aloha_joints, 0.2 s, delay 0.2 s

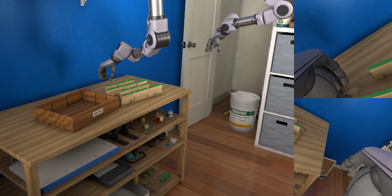R joints -55 30 133 -1 -41 31, 219 -339 1048, 0 0 -100, 100 0 0, 96, tips 15 -12 123, 26 105 124, 5 106 125, -16 106 122, -40 102 103. L joints -7 -6 77 -42 -39 54, 433 279 900, 6 5 -100, -85 -52 -8, 17, tips 15 -31 124, 22 -63 125, 5 -63 125, -12 -64 122, -32 -65 109. Torso joints 786. Base. Camera -1146 923 1377, 82 -47 -33, -50 -87 2
[-0.118, -0.104, 1.342, -0.730, -0.683, 0.948, 0.18, 0.015, -0.031, 0.124, 0.022, -0.063, 0.125, 0.005, -0.063, 0.125, -0.012, -0.064, 0.122, -0.032, -0.065, 0.109, -0.956, 0.524, 2.318, -0.022, -0.719, 0.542, 1.00, 0.015, -0.012, 0.123, 0.026, 0.105, 0.124, 0.005, 0.106, 0.125, -0.016, 0.106, 0.122, -0.040, 0.102, 0.103, 0.786, 0.000, 0.000, 0.000]

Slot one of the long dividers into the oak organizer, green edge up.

[-0.119, -0.104, 1.343, -0.726, -0.681, 0.946, 0.18, 0.015, -0.031, 0.125, 0.022, -0.063, 0.125, 0.005, -0.063, 0.126, -0.013, -0.064, 0.122, -0.031, -0.065, 0.109, -0.955, 0.524, 2.318, -0.023, -0.722, 0.540, 1.00, 0.015, -0.012, 0.123, 0.026, 0.105, 0.124, 0.005, 0.106, 0.125, -0.016, 0.106, 0.122, -0.040, 0.102, 0.103, 0.786, -0.009, 0.028, -0.196]
